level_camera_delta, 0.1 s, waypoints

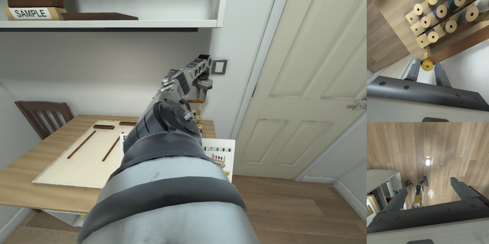R 396 309 -336, 0 100 0, 17 0 -98, 110. L 107 336 685, 0 100 0, -68 0 73, 36. Base. Head 80 37. Camera 574, 0 60 80, 100 0 0

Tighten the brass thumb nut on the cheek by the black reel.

L500499500500512500500 B500500500 E497500
